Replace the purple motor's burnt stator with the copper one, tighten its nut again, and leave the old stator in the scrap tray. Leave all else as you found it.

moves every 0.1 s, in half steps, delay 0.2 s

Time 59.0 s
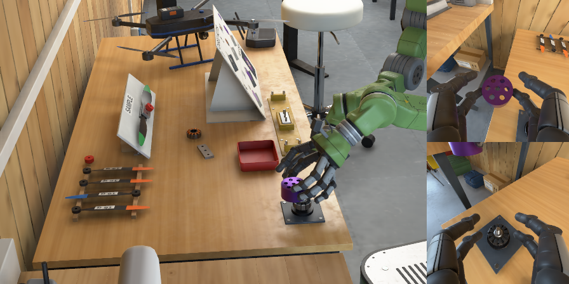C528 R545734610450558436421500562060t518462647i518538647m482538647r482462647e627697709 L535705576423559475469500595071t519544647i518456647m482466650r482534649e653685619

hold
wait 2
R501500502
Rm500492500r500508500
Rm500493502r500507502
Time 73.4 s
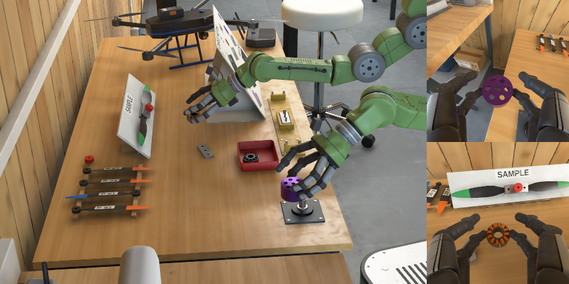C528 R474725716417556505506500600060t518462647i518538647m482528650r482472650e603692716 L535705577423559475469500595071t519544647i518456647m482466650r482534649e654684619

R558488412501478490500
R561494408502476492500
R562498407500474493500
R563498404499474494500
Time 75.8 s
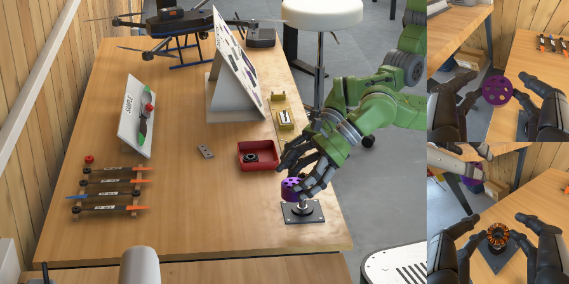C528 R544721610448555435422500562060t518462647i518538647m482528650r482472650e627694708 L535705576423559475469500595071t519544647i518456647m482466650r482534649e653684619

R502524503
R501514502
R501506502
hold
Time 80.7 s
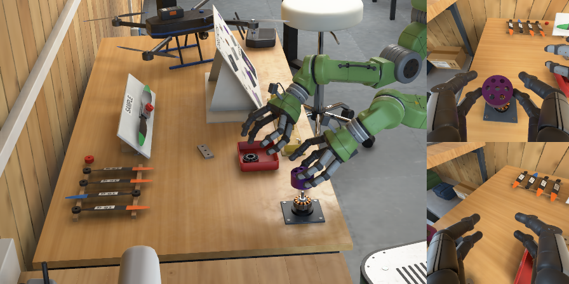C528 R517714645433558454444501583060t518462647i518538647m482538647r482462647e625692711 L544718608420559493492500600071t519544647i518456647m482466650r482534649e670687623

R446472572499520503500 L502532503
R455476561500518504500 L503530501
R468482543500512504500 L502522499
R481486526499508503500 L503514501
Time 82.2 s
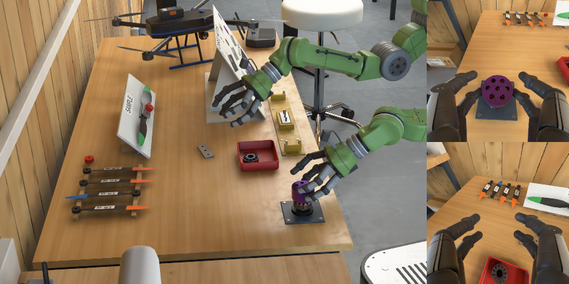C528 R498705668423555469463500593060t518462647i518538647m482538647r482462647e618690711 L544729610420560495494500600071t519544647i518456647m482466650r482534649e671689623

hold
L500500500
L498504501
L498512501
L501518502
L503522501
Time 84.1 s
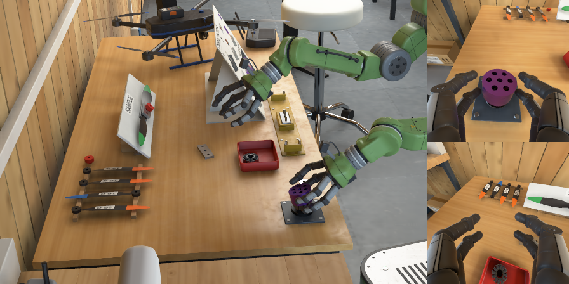C528 R498705668423555469463500593060t518462647i518538647m482538647r482462647e618690711 L544736610420560495494500600071t519544647i518456647m482458650r482544649e670691623

Lm500502498
Lr500498499
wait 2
L497494502497500492500
L493488504495500484500
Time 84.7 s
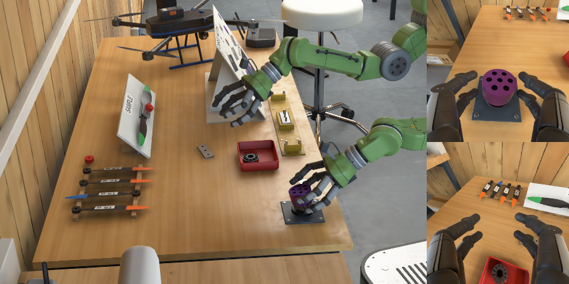C528 R498705668423555469463500593060t518462647i518538647m482538647r482462647e618690711 L544736610420560495494500600071t519543647i518456647m482456647r482544647e670691623

L489482505492500476500
L488480503491500470500
L489478502491500470500
L494484501493500478500
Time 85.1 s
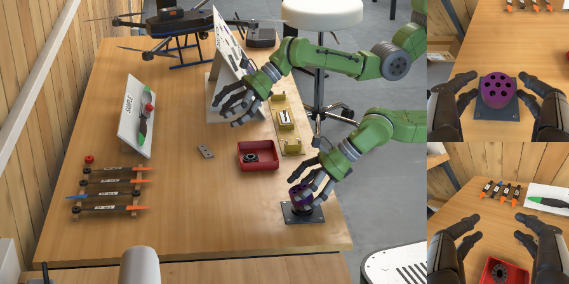C528 R498705668423555469463500593060t518462647i518538647m482538647r482462647e618690711 L542734611428569492494505600071t519544647i518456647m482456647r482544647e666690622

L497490502497500488500
hold
hold
hold
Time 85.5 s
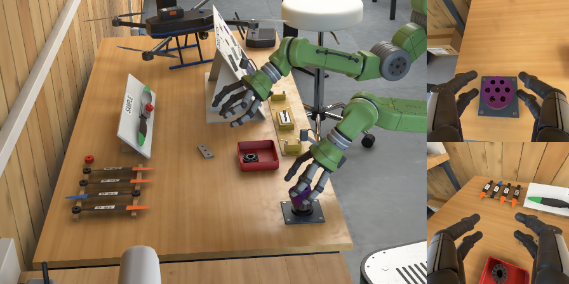C528 R498705668423555469463500593060t518462647i518538647m482538647r482462647e618690711 L541732611438578489495510599071t519544647i518456647m482456647r482544647e657687622

hold
hold
L502500499
hold
hold
L503500501
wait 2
Lm500513500r500487500
Lm500511501r500489501
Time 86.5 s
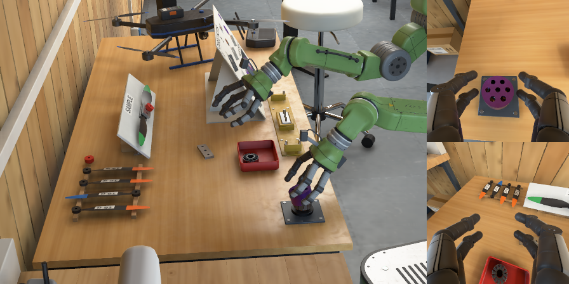C528 R498705668423555469463500593060t518462647i518538647m482538647r482462647e618690711 L541732611438578489495510599071t519544647i518456647m482456647r482544647e657687622

Lm500511501r500490501
Lm500510501r500490501
Lm500510500r500490500
Lm500512500r500489500
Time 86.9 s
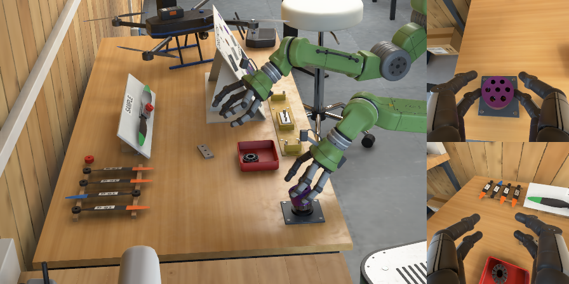C528 R498705668423555469463500593060t518462647i518538647m482538647r482462647e618690711 L541732611438578489495510599071t519544647i518456647m482465648r482535648e657687622

L500500500r500489499
hold
hold
hold
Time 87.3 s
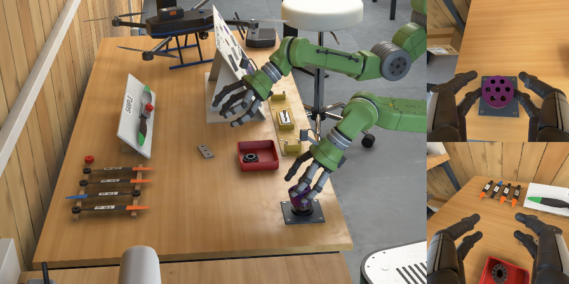C528 R498705668423555469463500593060t518462647i518538647m482538647r482462647e618690711 L541732611438578489495510599071t519544647i518456647m482466649r482534649e657686622

hold
L503496501
L503494501499500503500
L504494500502500511500
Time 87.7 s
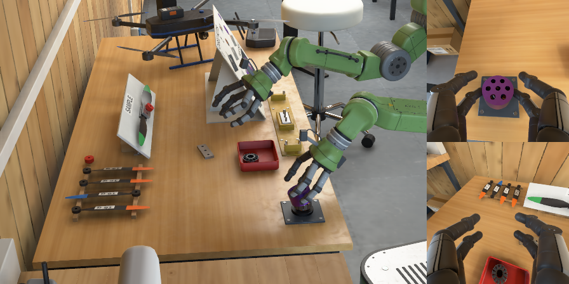C528 R498705668423555469463500593060t518462647i518538647m482538647r482462647e618690711 L541732611438578489495510599071t519544647i518456647m482466649r482534649e657687622

L509492499504500518500
L512494497506500525500
L513496499505500527500
L513498499505500527500
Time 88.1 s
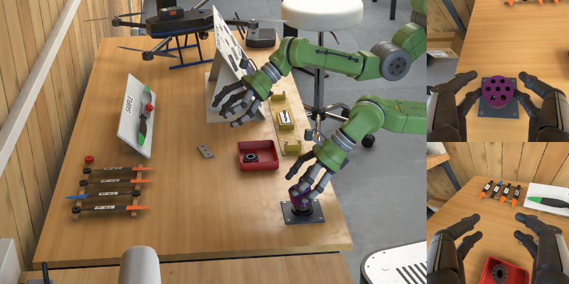C528 R498705668423555469463500593060t518462647i518538647m482538647r482462647e618690711 L542731611431572491494507600071t519544647i518456647m482466650r482534649e661687622

L512496497505500527500
L511498498505500523500
L509498499503500517500
L504498500504500510500
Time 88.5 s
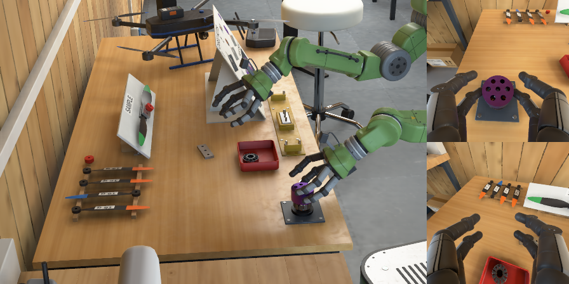C528 R498705668423555469463500593060t518462647i518538647m482538647r482462647e618690711 L544730610419558494493502600071t519544647i518456647m482466650r482534649e670690623

hold
hold
hold
L501498502498500497500
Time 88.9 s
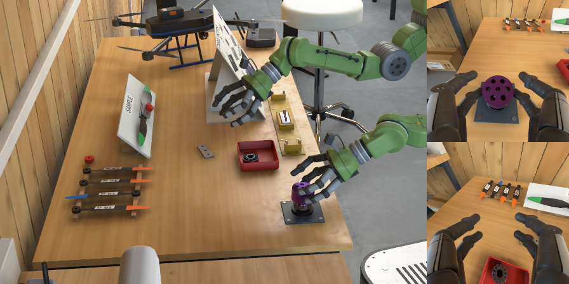C528 R498705668423555469463500593060t518462647i518538647m482538647r482462647e618690711 L544730610416553495493499600071t519544647i518456647m482466650r482534649e674690624

L498498501497500492500
L498500501499500491500
L498502501499500491500
L501504502
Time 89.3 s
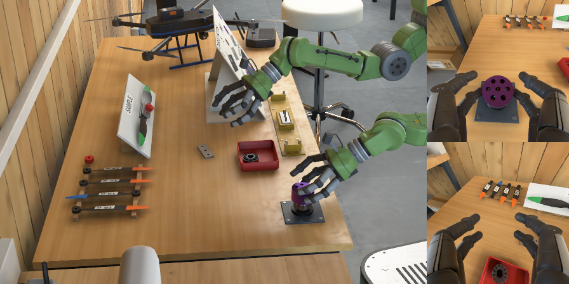C528 R498705668423555469463500593060t518462647i518538647m482538647r482462647e618690711 L544730610418556494493501600071t519544647i518456647m482466650r482534649e673690623

L501502502
L503504501
L502504499
hold
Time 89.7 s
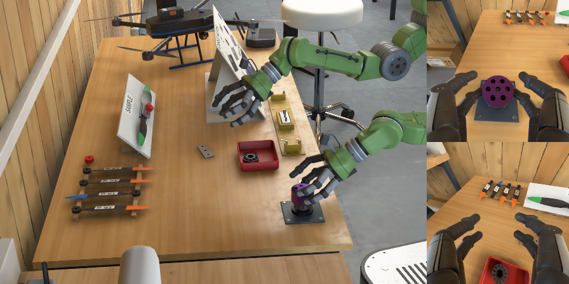C528 R498705668423555469463500593060t518462647i518538647m482538647r482462647e618690711 L544731611419559494493501600071t519544647i518456647m482466650r482534649e671690623

hold
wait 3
L503496501
hold
hold
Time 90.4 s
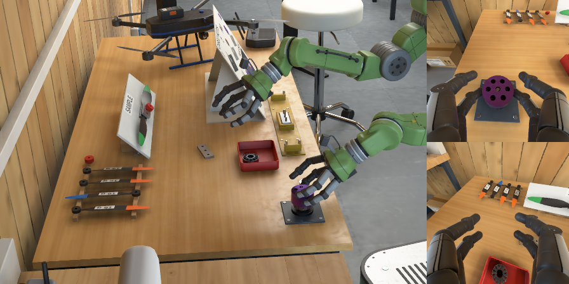C528 R498705668423555469463500593060t518462647i518538647m482538647r482462647e618690711 L544732610419559494493501600071t519544647i518456647m482466650r482534649e671690623

hold
L501504502
L503510501
L503514501
L503514501
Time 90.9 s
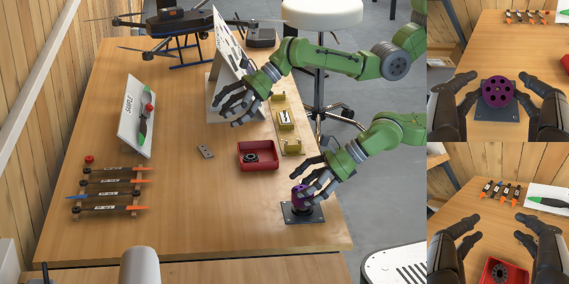C528 R498705668423555469463500593060t518462647i518538647m482538647r482462647e618690711 L544733610419559494493501600071t519544647i518456647m482466650r482534649e671690623

L501514502
L501512502
hold
hold
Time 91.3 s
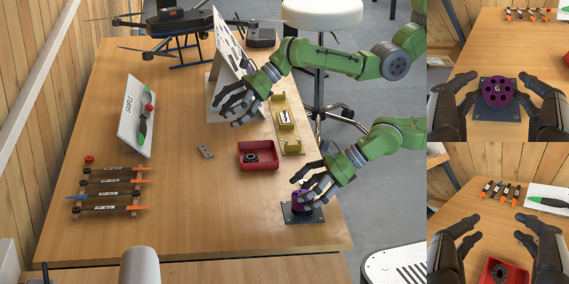C528 R498705668423555469463500593060t518462647i518538647m482538647r482462647e618690711 L544736611419559494493501600071t519544647i518456647m482466650r482534649e671691623

hold
L502500499m500487500r500513500
Lm500484500r500516500
Lm500484500r500516500
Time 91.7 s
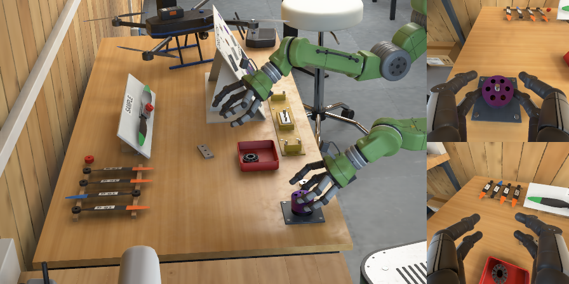C528 R498705668423555469463500593060t518462647i518538647m482538647r482462647e618690711 L544736611419559494493501600071t519544647i518456647m482466650r482534649e671691623

Lm500494498r500507498
Lm500501498r500498498
Lm500502498
Lm500503498r500496499
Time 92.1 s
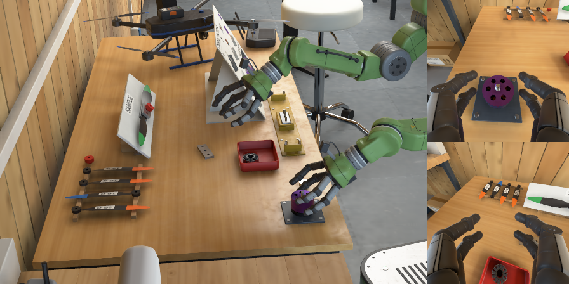C528 R498705668423555469463500593060t518462647i518538647m482538647r482462647e618690711 L544736610419559494493501600071t519544647i518456647m482451649r482549648e671691623

hold
Lm500502499
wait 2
L503492501t500495500i500505500m500505500r500495500
L501482502t500489500i500511500m500511500r500489500
L500466507497504495500t500488500i500512500m500512500r500489500
L501452516494508487500t500497499i500504499m500504499r500496499
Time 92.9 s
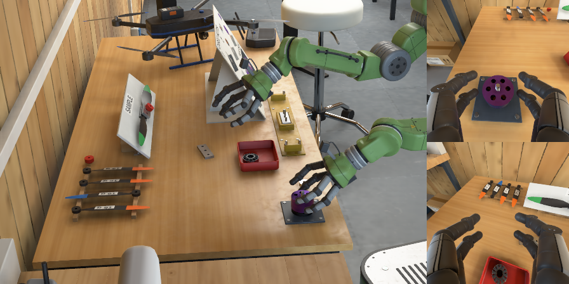C528 R498705668423555469463500593060t518462647i518538647m482538647r482462647e618690711 L544736610419559494493501600070t519543647i518457647m482457647r482544647e671691623

L500446531487514475500t500490498i500516497m500516497r500484497
L500448545481520465500t500489498i500516497m500516497r500484497
L498460558477526455500t500489498i500515497m500515497r500485497
L499474567477534448500t500505501i500493502m500493502r500506502
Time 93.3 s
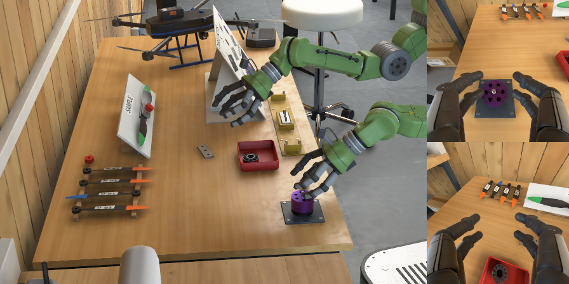C528 R498705668423555469463500593060t518462647i518538647m482538647r482462647e618690711 L544728614425566495499507600047t519532646i518469646m482468646r482532646e668688622

L502488572480540444500m500489503
L503498573482542445500
L505506568486540447500
L505514561491538451500
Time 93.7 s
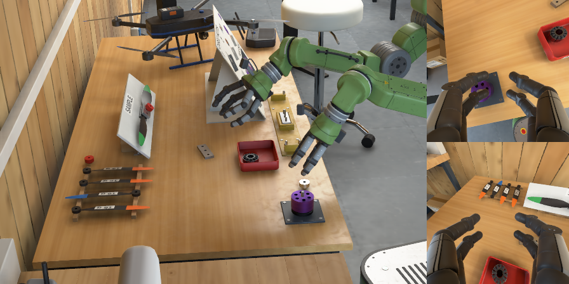C528 R498705668423555469463500593060t518462647i518538647m482538647r482462647e618690711 L545723627451587497527518595039t519529646i518473646m482473646r482527646e651681623

L505528549495534458500
L503540536499530465500
L503544524502524473500
L504540514502518480500
